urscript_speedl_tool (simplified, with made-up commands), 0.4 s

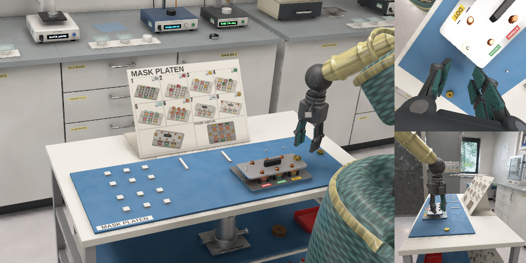R 415 869 1639, -1 100 0, -76 -1 65, 46. Camera 963, 3 46 89, 100 -6 0

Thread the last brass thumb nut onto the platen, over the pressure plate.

speedl(in_tool([-0.057, -0.004, 0.010, 0.00, -0.01, -1.19]), a=5)
rq_move(151)
